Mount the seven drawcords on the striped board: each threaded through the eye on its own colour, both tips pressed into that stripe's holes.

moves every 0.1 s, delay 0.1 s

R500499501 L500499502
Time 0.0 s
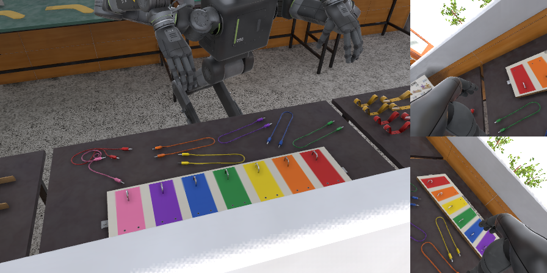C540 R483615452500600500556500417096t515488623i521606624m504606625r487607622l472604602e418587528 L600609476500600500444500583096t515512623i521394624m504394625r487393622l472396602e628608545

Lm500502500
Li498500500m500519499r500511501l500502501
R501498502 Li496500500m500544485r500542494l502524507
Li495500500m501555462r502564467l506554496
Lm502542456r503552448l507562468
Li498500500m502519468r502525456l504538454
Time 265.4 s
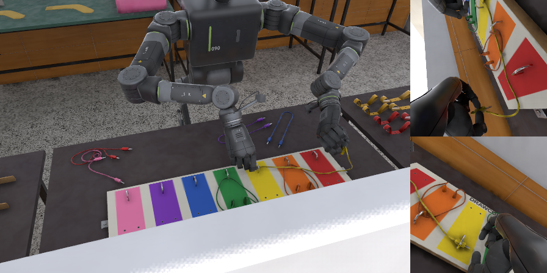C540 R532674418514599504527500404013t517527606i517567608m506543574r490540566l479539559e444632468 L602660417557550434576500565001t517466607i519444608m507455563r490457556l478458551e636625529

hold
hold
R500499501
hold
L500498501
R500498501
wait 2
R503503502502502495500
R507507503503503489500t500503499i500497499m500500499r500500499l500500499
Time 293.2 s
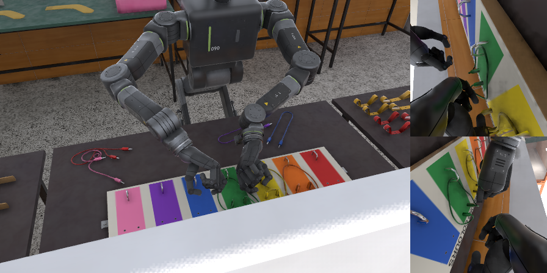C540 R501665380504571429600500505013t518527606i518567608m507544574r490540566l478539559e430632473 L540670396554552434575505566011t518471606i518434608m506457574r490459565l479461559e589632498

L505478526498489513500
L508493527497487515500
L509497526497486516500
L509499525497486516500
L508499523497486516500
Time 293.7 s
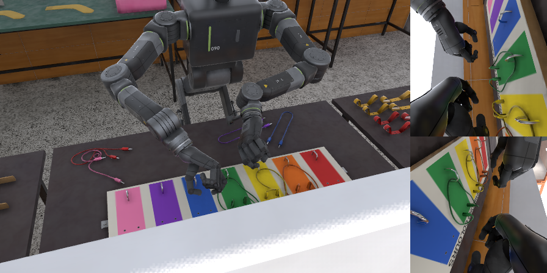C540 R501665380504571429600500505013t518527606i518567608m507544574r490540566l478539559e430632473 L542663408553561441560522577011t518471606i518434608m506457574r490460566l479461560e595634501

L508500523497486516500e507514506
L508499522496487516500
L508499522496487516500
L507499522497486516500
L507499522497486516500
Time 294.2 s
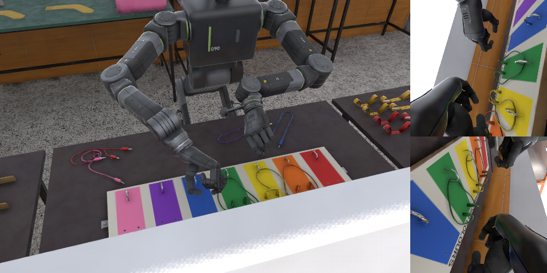C540 R501665380504571429600500505013t518527606i518567608m507544574r490540566l478539559e430632473 L546663420546573449529542586011t518471606i518434608m506457574r490460566l479461560e600643505

R500499504 L508499521497487515500t500501500
R501498515501503500500 L508500521497487515500
R503497529502506500500e481492508 L507499521497486516500e500513506
R504494542503509500500 L506499521497486516500e499512506
R503495549505510499500 L507498521497487515500
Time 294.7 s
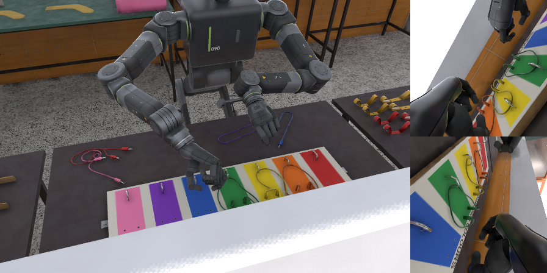C540 R501665386501572430600500502013t518527606i518567608m507544574r490540566l478539559e426631475 L548664430536581454499550587012t518472606i518434608m506457574r490460566l479461560e601650509

R504495553505511499500 L507500522497487516500
R504496553506512499500 L507500521497487516500i500499500
R505495553505512499500 L507500521497486516500
R504495552505512499500 L507499521497486515500
R504495553506512499500 L507499522497487516500
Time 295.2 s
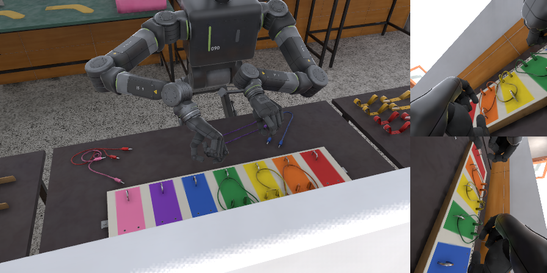C540 R502663411490577437598499483013t518527606i518567608m507544574r490540566l478539559e415629481 L551664440523587456466550580012t518472606i518434608m506457574r490460566l479461560e600657513

R504495552506512499500 L507499521497487516500
R504495550505511499500 L508500522497487515500e497513509
R504496548505510499500 L507499523497487515500t500501500e494515510
R503497539505509500500 L506499523497487516500e479533521
R503498529504507500500 L506500524497487516500e460548532
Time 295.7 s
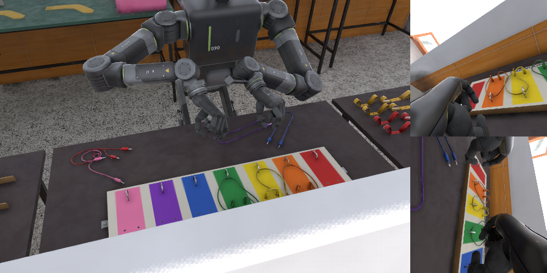C540 R503661437480582446593499464013t518527606i518567608m507544574r490540566l478539559e413630483 L553664451509588454436540565012t518472606i518433608m506457574r490460566l479461560e599665518

R502498516 L508502525497487515500e454548537
L509505525497486515500e459538536
L508515524497487514500e475529536
L507527521497489512500
R501499501 L505534514498493507500
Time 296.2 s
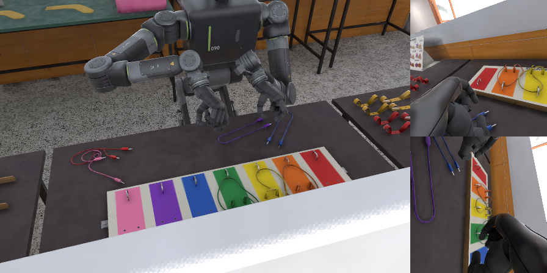C540 R503661444477584450591500458013t518527606i518567608m507544574r490540566l478539559e415630482 L556667463495586450414522547013t518473606i518433608m506457574r490460566l479461560e581686535

L503533506
L501521502
L500509501
hold
hold
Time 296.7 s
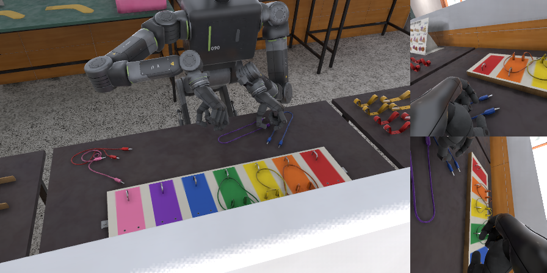C540 R503661444477584450591500458013t518527606i518567608m507544574r490540566l478539559e415630482 L557679466493585448410518541013t518473606i518433608m506457574r490460566l479461560e581691547

hold
L500503493t500499499i500502499
L500507486500501501500t500496499i500504498m500500499r500500498l500500498
L500510485t500499500i500501500m500500501r500501500l500500499
L500510489500501500500t500498500i500502500m500500499r500500499e503499498
L500511495t500500501i500500501m500500501r500500501l500500501
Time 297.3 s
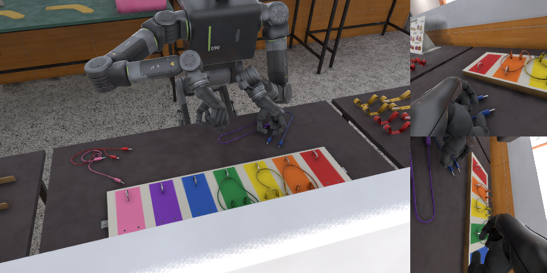C540 R503661444477584450591500458013t518527606i518567608m507544574r490540566l478539559e415630482 L557682462492585448411517542010t518471606i518436607m506457573r490460565l479461559e581691546

L501511499t500499500i500502500
L501508501t500497499i500504499m500500499r500500499l500500499
Lt500499500i499500500m500500501r500500501l501500500
Lt500501500i500499500r500500501
Lt500499501i500502501r500500501l500500501
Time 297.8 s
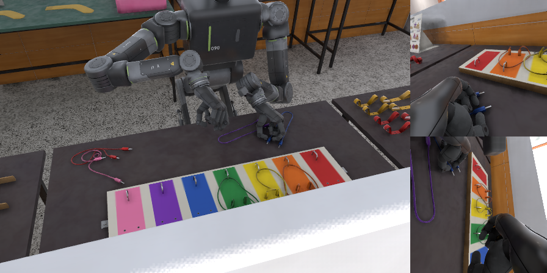C540 R503661444477584450591500458013t518527606i518567608m507544574r490540566l478539559e415630482 L557687460492585449411517542008t518469606i518436608m506457574r490460566l479461559e582691547

Lt500496500i501505500
hold
Lt500496500i501505500
Li500505500
Li500505500
Lt500501500i500501500
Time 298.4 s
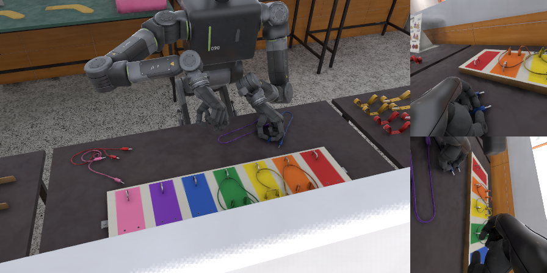C540 R503661444477584450591500458013t518527606i518567608m507544574r490540566l478539559e415630482 L557687460492585449411517542000t518465607i519443608m506457575r490460566l478461560e582691547

Lt500500498i500502498m500500499r500500499l501500499
Lt500497497i501504497m500500497r500500497l501499498
Lt500495497i501506496l501500497
Li501505497m500500497r500500497l501500497
Lt500494498i501507497m500500497r500500497l501500497
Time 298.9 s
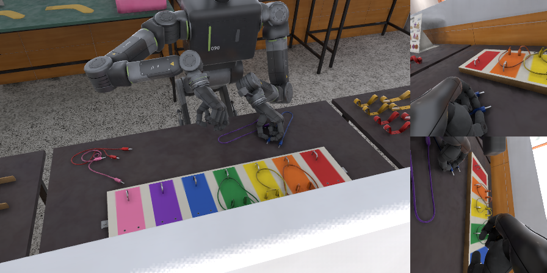C540 R503661444477584450591500458013t518527606i518567608m507544574r490540566l478539559e415630482 L557687460492585449411517542000t518466606i519444608m506457572r490460564l479461557e582691547

Lm500500497r500500497
Lm500500497r500500497l500500498
Lm500500497r500500497l500500498
hold
Lt501493497m500500497r500499497l500499498
hold
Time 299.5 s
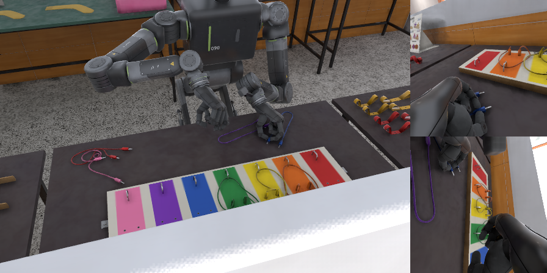C540 R503661444477584450591500458013t518527606i518567608m507544574r490540566l478539559e415630482 L557686460492585449411517542000t518466607i519445608m506457567r490460559l479461553e582691547

L501498502
L501497501m500499498r500499499l500499499
L501496501
L501495501
L501491501500499500500t500493496m500499499r499499499l500499499
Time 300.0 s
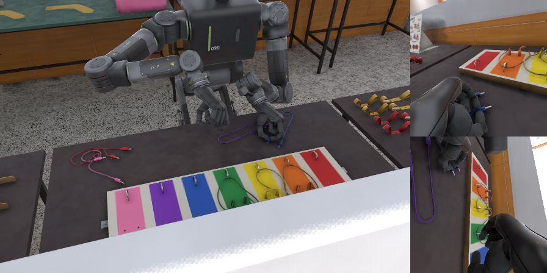C540 R503661444477584450591500458013t518527606i518567608m507544574r490540566l478539559e415630482 L557686460492585449411517542000t518466607i519445608m506456564r490459557l478459551e582691547

L501483501
L502475502500501500500
L506470504501504500500e505493486
L514471508502508499500e515492489
L524475512504512498500e526493497
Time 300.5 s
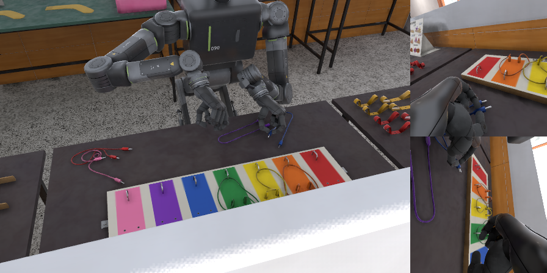C540 R503661444477584450591500458013t518527606i518567608m507544574r490540566l478539559e415630482 L558676461491586450412517545001t518466607i519445608m506455563r490458556l478458551e583689541

R509500503 L529480516505517497500e534494504
R523503505 L532482517505519496500
R537506507e536507478 L532484517505519496500
R544506508 L532484516506519496500
R546506508 L531484517506520496500
